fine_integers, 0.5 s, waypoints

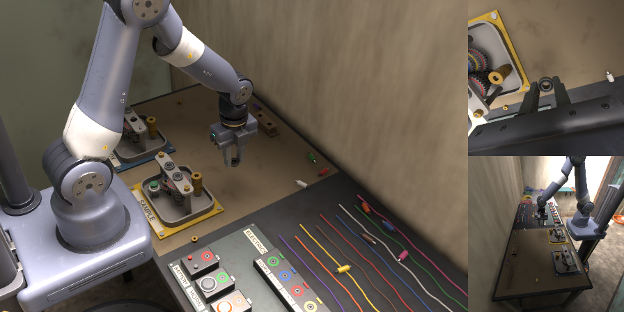R 443 16 114, 1 -1 -100, 100 0 1, 27. Base. Camera -48 -752 939, 40 63 -67, 85 -53 1
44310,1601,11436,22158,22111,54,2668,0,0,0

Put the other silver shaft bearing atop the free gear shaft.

35559,19677,14050,22191,22157,94,140,-8,-9,0
